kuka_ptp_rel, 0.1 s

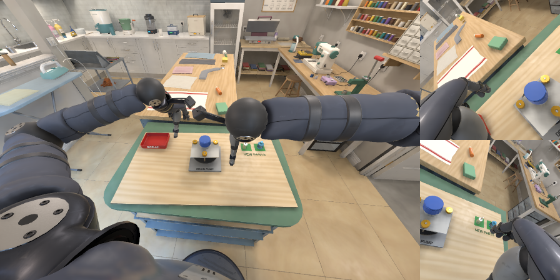R joints 107 9 -93 114 -111 92 -75, 437 62 300, 0 0 -100, 100 0 0, 96, tips 15 -12 123, 21 106 124, 4 106 125, -13 107 122, -28 104 102. L joints 65 70 -54 124 59 -85 57, 496 310 271, -1 0 -100, -99 -15 1, 96, tips 15 12 123, 24 -105 124, 6 -106 125, -10 -40 66, -22 -39 60. Torso joints 794. Base. Head 22 46. Camera 125 31 647, 65 26 -72, 38 -93 0

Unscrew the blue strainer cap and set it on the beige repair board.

L: PTP_REL {A1 0.03, A2 -0.90, A3 -0.23, A4 -0.05, A5 -0.91, A6 -0.42, A7 0.54}
